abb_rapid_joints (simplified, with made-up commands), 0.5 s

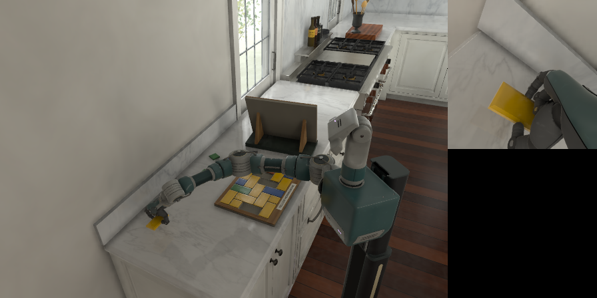R joints 80 41 -77 64 -133 79 -109, 717 -336 67, 0 2 -100, 69 -72 -2, 25, tips 17 20 107, 16 75 107, 7 44 64, -10 42 57, -22 41 52. Torso joints 711. Base. Camera 660 753 1110, -19 -81 -55, -96 27 -6
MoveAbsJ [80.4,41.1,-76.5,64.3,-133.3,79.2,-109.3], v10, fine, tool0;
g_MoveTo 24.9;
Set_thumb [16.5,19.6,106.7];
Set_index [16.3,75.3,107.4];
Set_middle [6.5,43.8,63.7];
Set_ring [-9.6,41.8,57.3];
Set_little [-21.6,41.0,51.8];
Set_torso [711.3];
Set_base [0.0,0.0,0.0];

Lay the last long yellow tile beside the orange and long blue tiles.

MoveAbsJ [76.4,56.4,-74.1,88.0,-132.5,95.8,-88.4], v300, fine, tool0;
g_MoveTo 10.4;
Set_thumb [17.3,33.1,102.6];
Set_index [18.2,61.7,102.3];
Set_middle [6.5,44.7,62.5];
Set_ring [-10.7,42.7,55.7];
Set_little [-21.3,41.0,51.5];
Set_torso [709.6];
Set_base [0.0,0.1,0.0];
